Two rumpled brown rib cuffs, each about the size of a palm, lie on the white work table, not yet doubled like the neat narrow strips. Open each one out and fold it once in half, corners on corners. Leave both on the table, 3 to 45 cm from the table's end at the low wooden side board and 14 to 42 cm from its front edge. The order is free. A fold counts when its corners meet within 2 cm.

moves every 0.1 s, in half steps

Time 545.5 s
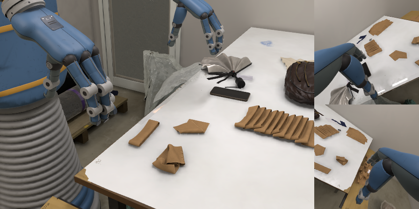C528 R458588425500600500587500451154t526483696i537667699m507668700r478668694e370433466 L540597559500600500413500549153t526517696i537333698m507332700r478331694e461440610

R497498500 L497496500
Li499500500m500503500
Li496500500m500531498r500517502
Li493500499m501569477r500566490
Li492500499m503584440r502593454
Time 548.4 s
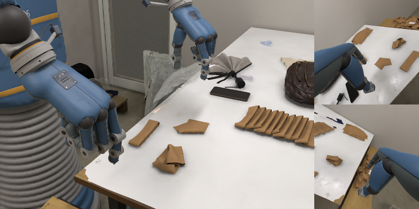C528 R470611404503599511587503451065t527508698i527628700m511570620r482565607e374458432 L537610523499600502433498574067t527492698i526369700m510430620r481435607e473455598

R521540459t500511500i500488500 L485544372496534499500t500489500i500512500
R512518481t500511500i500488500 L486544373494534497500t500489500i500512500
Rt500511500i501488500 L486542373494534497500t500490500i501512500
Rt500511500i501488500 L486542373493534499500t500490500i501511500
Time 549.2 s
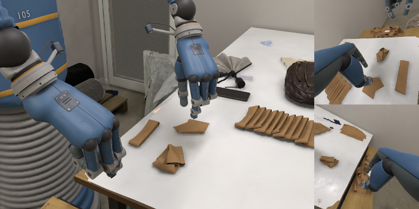C528 R473617398507599512587500451025t527537698i528605700m511570620r482565607e373465425 L532626480499600503466497594029t527465698i528390700m510430620r481435607e487487585

R499496504t500504499i500495499m500500499r500500499 L488544375494532497500t501487498i502516497m500500496r500499496
Rt501513497i502485496m500500496r500500496 L486544376491532498500t500497500i500503500m501500500r501500500
Rt500501500i500498500m500501500r500499500 L487540387491528498500t501488498i501507498m500500498r500500498
Rt500510498i501493498m500500498r500500498 L489534406491524498500t499502501i498491501m500500502r500500502
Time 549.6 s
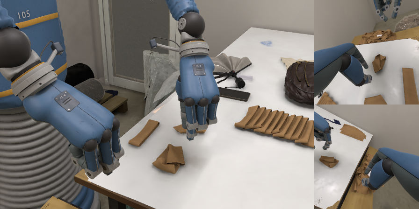C528 R473617398507599512587500451007t527549697i530595698m511570617r482565605e373465425 L530634459499600503485497599016t527457697i529398699m511430618r482435605e489511576

Rt499498501i499508502m500500503r500500502 L492522435494516497500
Rm500500502 L496512466494508497500m500500502r500500502
hold
Rt500498501 Lt500501500
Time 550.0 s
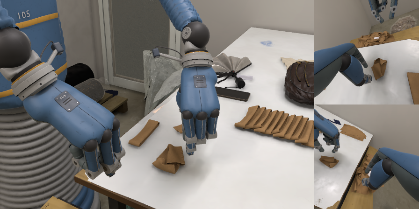C528 R473617398507599512587500451012t526548697i529602700m511570620r482565606e373465425 L529637450499600502493498600022t526459698i528391699m511430620r482435606e487522570

L497496503496500499500
hold
hold
hold
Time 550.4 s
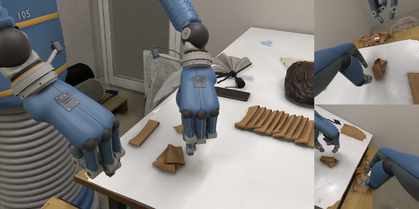C528 R473617398507599512587500451014t526547698i529602700m511570620r482565606e372465425 L529637450500600500493500600022t526459698i528391699m511430620r482435606e487522571

hold
R500494506
R499492507
hold
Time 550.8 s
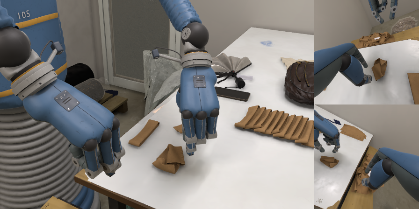C528 R473617399507599512587500451014t526547698i529602700m511570620r482565606e372465425 L530637450500600500493500600022t526459698i528391699m511430620r482435606e487522571

Li500500501m499500500
hold
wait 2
L487508502i500500499
L479522502i501500499
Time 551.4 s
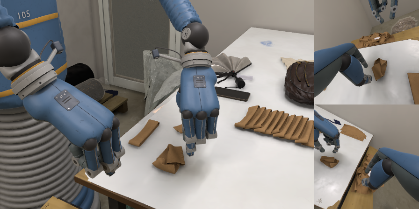C528 R473617399507599512587500451014t526547698i529602700m511570620r482565606e372465426 L529637450500600500492500600022t526459698i528391700m510430619r482435606e487522571

L472538501
L472544501
R500494503 L480542501
L487536502
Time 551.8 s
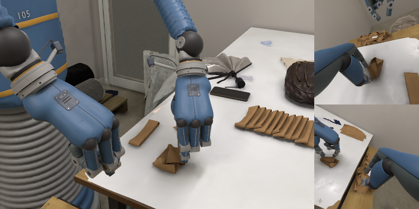C528 R472617399507599512587500451014t526547698i529602700m511570620r482565606e372465426 L525644450500600500493500600022t526459698i529391699m510430620r482435606e487525569

L493530505i499500500
L497522503t500497500
L496518504t500493499i499504499m501500496r500500497
L496518504t501489498i500508498m501501495r500500495
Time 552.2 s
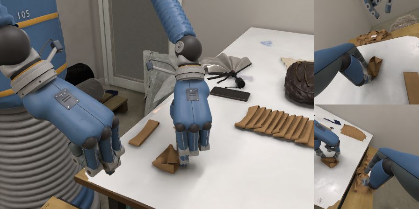C528 R472616399507599512587500451014t526547698i529602700m511570620r482565606e373465426 L525647450500600501492499600021t526458698i528392699m510430619r482435606e486528568

Lm501501495r500500495
Lt501494499i500504500m500500495r500500495
R500496503 Lt500499501i500500501m500500495r500500495
Lt500502501i500497501m500500495r500499495
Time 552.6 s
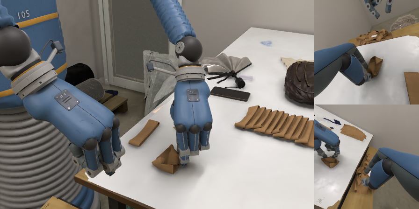C528 R473616399507599512587500451014t526547698i529602700m511570620r482565606e373465426 L525647449500600500492500600010t527450696i529399698m511430611r482435599e486528568

Lm500500495r500499496
L493514507t500499500i500501500m500499496r500498498
L493508507t500494499i500505499r500498498
L493504507t500492499i500507499m500499497r500498497
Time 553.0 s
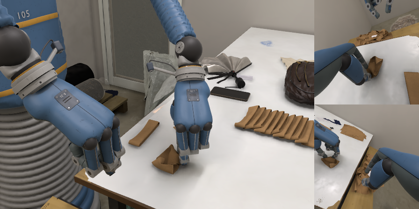C528 R473616399507599512587500451014t526547698i529602700m511570620r482565606e373465426 L525647449500600500492500600009t527449696i529399698m511430606r482433594e486528568

Li501507499m500499497
L495502506t501495499i501505499m500499497r500499497
L495500506t500496499i500504499m500499498
hold
